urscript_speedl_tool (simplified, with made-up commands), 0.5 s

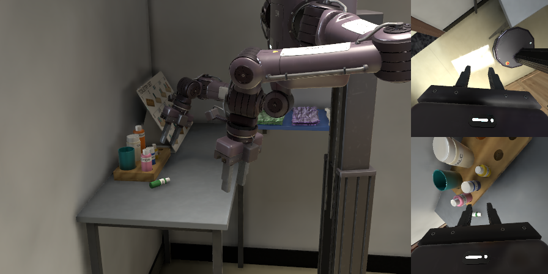R -151 564 1626, -40 91 -15, 73 41 54, 34. L 55 456 1005, -12 98 12, 71 0 70, 41. Base. Camera 688, -1 32 95, 100 2 0

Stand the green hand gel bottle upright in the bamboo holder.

right: speedl(in_tool([-0.035, -0.006, 0.008, 0.15, -0.07, 0.53]), a=5)
right: rq_move(170)
left: speedl(in_tool([0.000, 0.000, 0.000, 0.00, 0.00, 0.00]), a=5)
left: rq_move(160)
set_base([0.000, 0.000, 0.000])
